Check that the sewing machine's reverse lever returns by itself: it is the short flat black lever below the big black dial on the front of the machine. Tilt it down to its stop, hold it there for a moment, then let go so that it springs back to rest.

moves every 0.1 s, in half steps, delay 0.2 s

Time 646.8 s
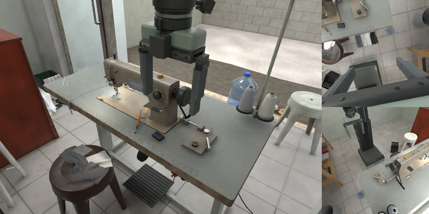C534 R507560347500600500578500437110e484493338

hold
R496500519504500498500
R491500546509500493500
R488498576513500489500
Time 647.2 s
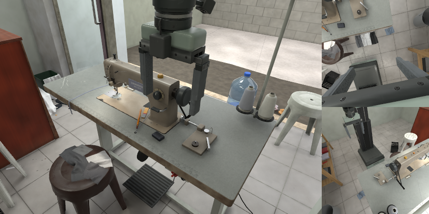C534 R507560347500600501578500437110e484493338

R485496596515500486500
R483494608518500485500
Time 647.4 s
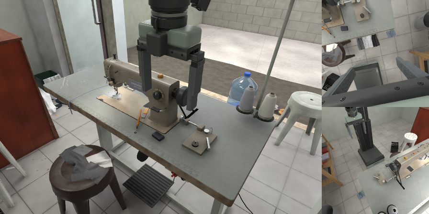C534 R506560353503600504578500437110e482493340

R482492610518500485500
R482490610517500487500
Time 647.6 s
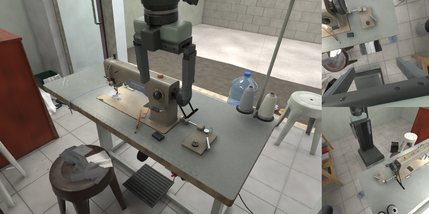C534 R505560364508599510578499437110e478493345

R482488610516500489500
R482488610516500489500
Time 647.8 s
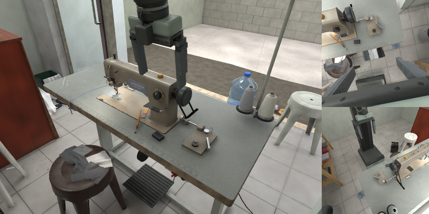C534 R503559375513598515578499437110e473493351

R482488610516500489500
R480488609515500490500
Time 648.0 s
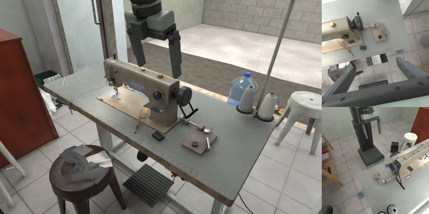C534 R501558387517596520577499437110e469493358

R482486610514500492500
R483488608512498491500
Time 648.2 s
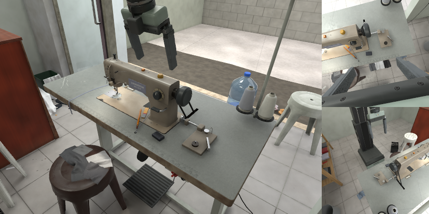C534 R499556398521594525577499437110e466493364

R483488608510498492500
R484490595508500495500
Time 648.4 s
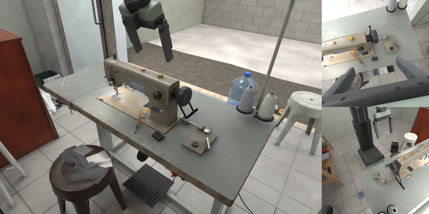C534 R497555409524593529577500437110e463493372

R488494576506500497500
R493496547
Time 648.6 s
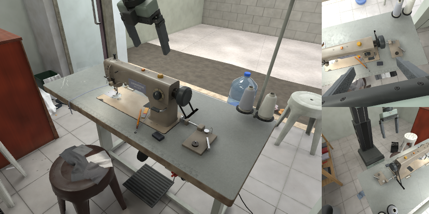C534 R495554420526591531578499437110e460493380

R497498521
hold
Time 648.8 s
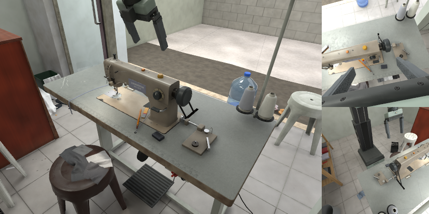C534 R494554427527591533578500437110e459493386

hold
hold
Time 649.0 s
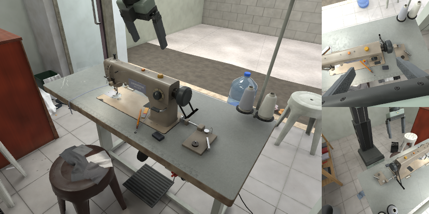C534 R494554429527590533578500437110e458493389

R501502498
R501508498e501508498
R500518500e500518500
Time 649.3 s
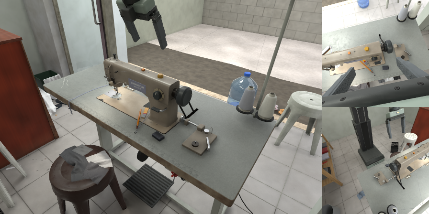C534 R494554429527590533578500437110e458493388

R500528500e500528500
R500536500e500536500
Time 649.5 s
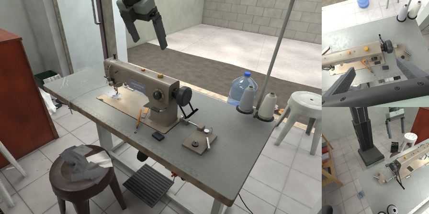C534 R494554429527590533578500437110e458494388

R500544500e501542503
R500552500e504546505
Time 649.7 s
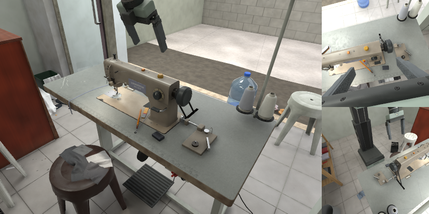C534 R494557429527590533578500437110e458496388

R500560500e507546509
R500558500e505546508
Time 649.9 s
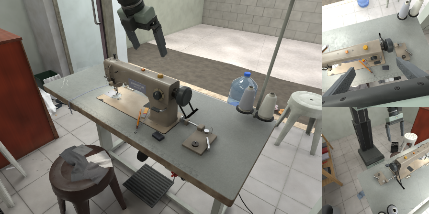C534 R494561429527590533578500437110e458501388

R500556500e502546504
R498554499e500546500
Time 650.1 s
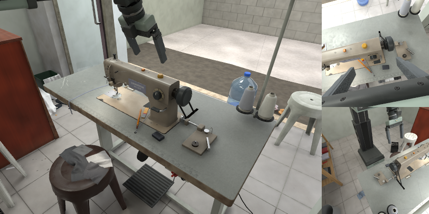C534 R494567429526591532578500437110e459506389

R500556500e501546503
R500556500e502546504
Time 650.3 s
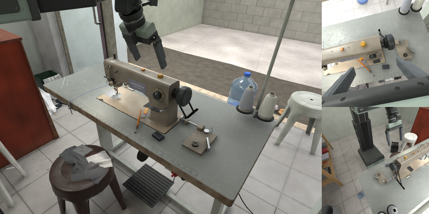C534 R494572429526591532578500437110e459511389

R500556500e501546503
R500556500e502546501
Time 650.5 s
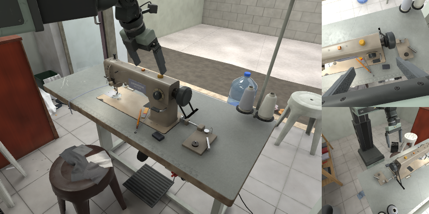C534 R494577429526591532578500437110e459516389

R500556500e502546501
R500556500e502546501
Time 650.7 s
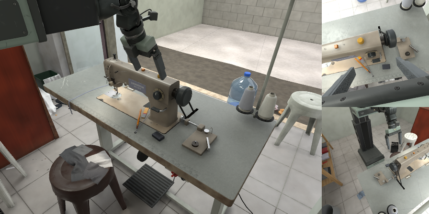C534 R494582429526591532578500437110e459521389

R500556500e500546500
R500554500e500546500
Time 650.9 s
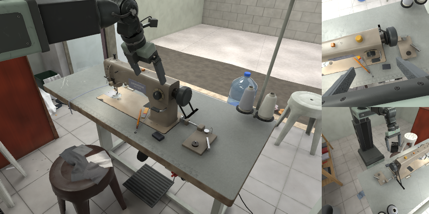C534 R494587429526591532578500437110e459526389

R500554500e500546500
R500556500e502546501
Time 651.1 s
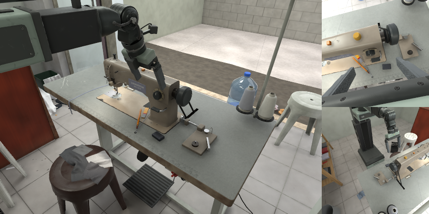C534 R494592429526591532578500437110e459531389

R500554500e502546501
R500554500e500546500
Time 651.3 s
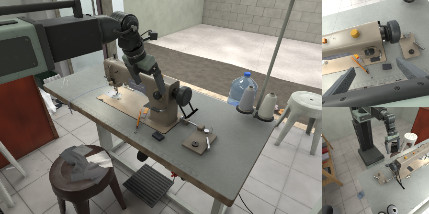C534 R494597429526591532578500437110e459536389

R498554499e500546500
R500554500e502546501
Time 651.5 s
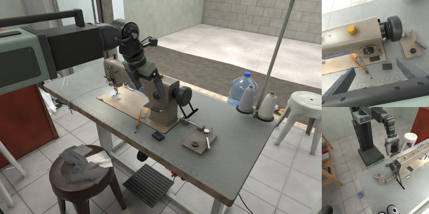C534 R494602429526591532578500437110e459541389

R500556500e502546501
R500554500e502546501
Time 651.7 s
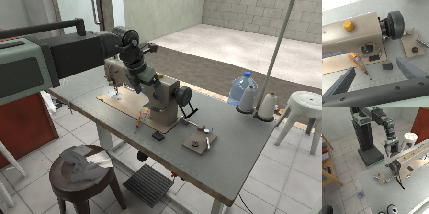C534 R494607429526591532578500437110e459546389

R500552500e500546500
R500546500e498546496
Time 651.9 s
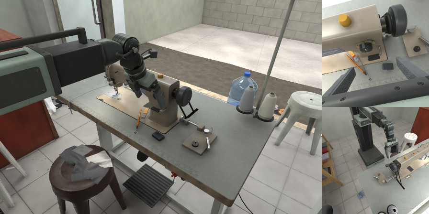C534 R494612429526591532578500437110e459551389

R500536500e496540495
R500524500e498526496
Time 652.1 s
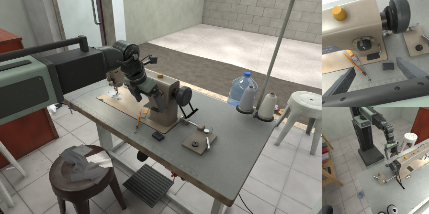C534 R494617429526591532578500437110e459556389

R500512500e500512500
hold
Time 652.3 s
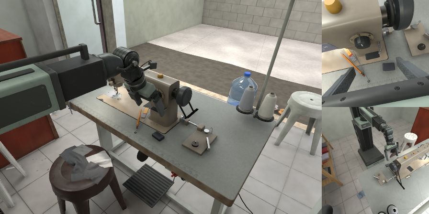C534 R494621429527590533578500437110e458560388

hold
hold
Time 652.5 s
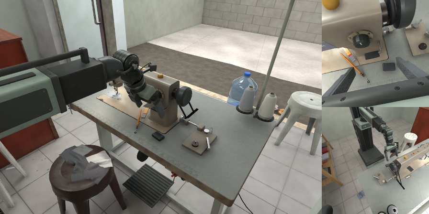C534 R494623429527590533578500437110e458562388

R505498508500500500460
R511498513500500500460
R516498521500500500460
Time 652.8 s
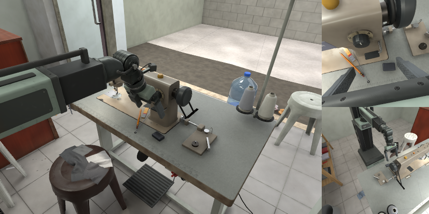C534 R494623429527590533578500437110e458562388

R518498525
R516500524501500498460
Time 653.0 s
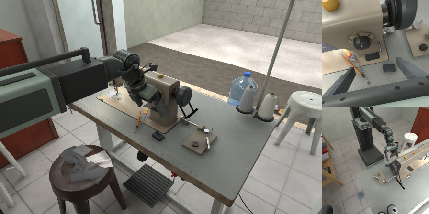C534 R495622430527590533578500437110e459562390

R513498517501500498460
R507498509501500498460
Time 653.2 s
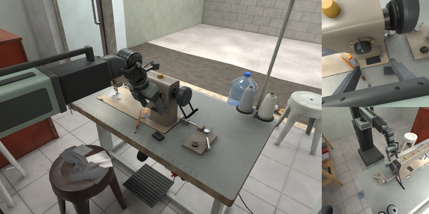C534 R497622433527590533578500437070e461562392

R503498502500500500470
hold
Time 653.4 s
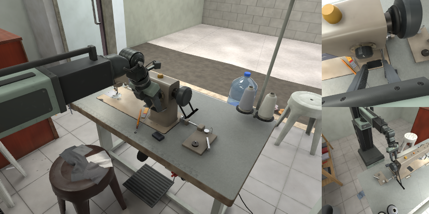C534 R498622435528590534578500437030e462562394

hold
R498502499
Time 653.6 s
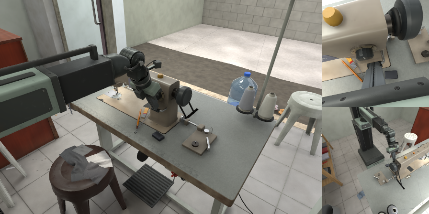C534 R499622435528590534578500437000e463562394

R498510499e499512497
R500526500e501526498
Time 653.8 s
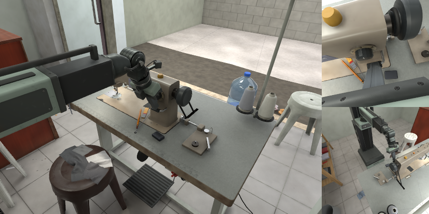C534 R499622435528590534578500437000e463562394

R500538500e501540498
R500542500e501542498
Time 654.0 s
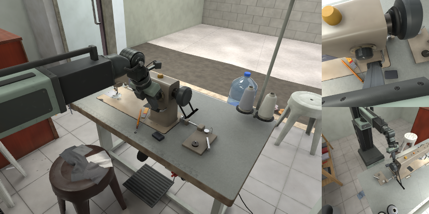C534 R499623435528590534578500437000e463563394

R502532501e501532498
R500516500e501516498
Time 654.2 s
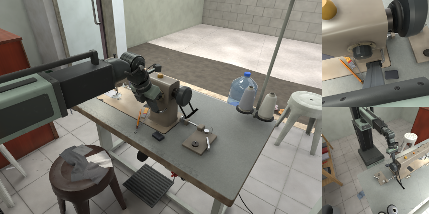C534 R499627435528590534578500437000e463566394

R500504500500500500500
hold
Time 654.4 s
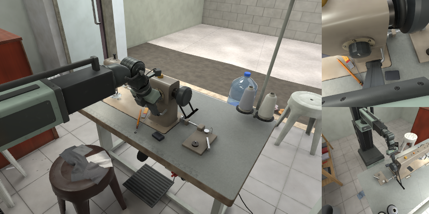C534 R499630435528590534578500437000e463570394

hold
hold
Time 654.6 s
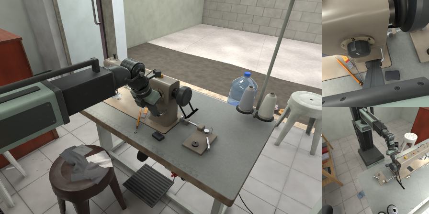C534 R499631435528590534578500437000e463571394

hold
R500504500
R500506500
R502508501
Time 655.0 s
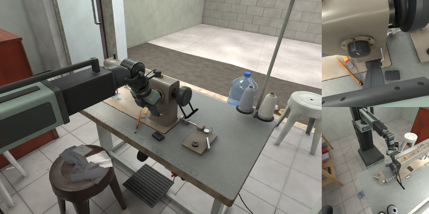C534 R499631435528590534578500437000e463571394

R502508501
R500508500
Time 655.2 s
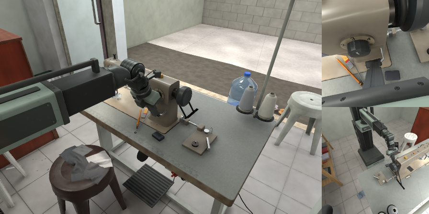C534 R499631435528590534578500437000e463571394

R500506500
hold
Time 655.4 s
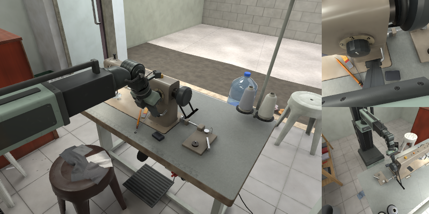C534 R499632435528590534578500437000e463572394

hold
hold
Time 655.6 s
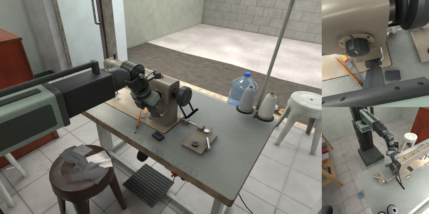C534 R498632435528590534578500437000e462572393

hold
R501504503
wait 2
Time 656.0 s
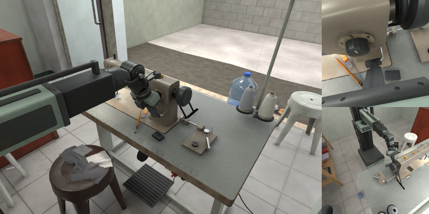C534 R498632435528590534578500437000e462572393

hold
hold
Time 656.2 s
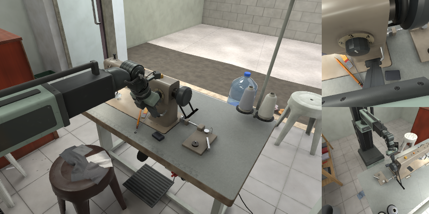C534 R498632435528589535578500437000e462573394

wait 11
R483504478
R462504454499500502540
R446500434500498500540
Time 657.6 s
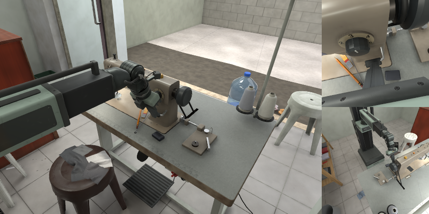C534 R498632434528589535578500437000e462573393

R444498430500498500540
R454500440500500500540
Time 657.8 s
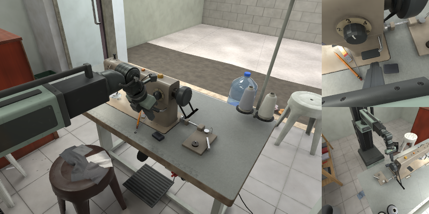C534 R493633429528590535578500437000e459573389

R467500457500500500540
R483500478500500500540
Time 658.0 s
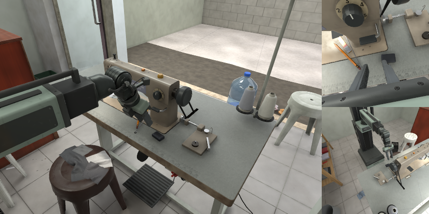C534 R488633421528589535578500438046e453573381

R494500494500500500534
hold
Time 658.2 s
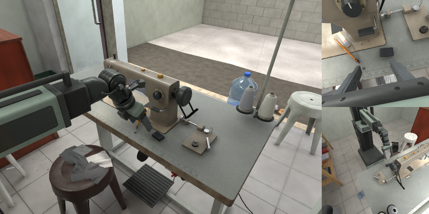C534 R485632417528589535578500438086e449573377

hold
hold
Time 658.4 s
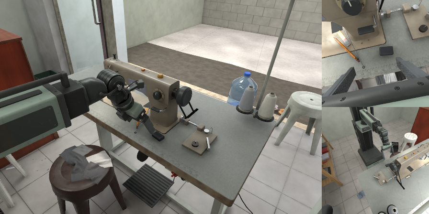C534 R485632417528589535578500437110e448573376

hold
hold
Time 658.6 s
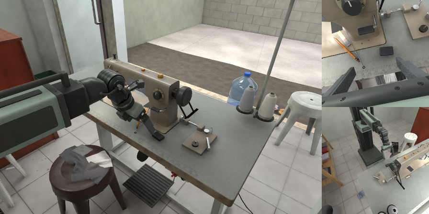C534 R485632417528589535578500437110e448573376

hold
hold
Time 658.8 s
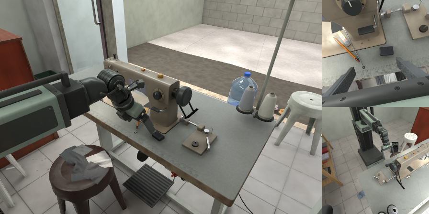C534 R485633417528589535578500437110e448573376

hold
hold
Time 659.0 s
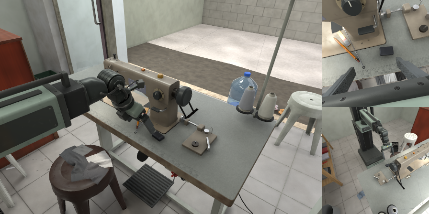C534 R485633417528589535578500437110e448573376

hold
hold
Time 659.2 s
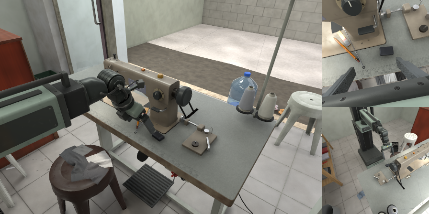C534 R485633417528589535578500437110e448573376

done
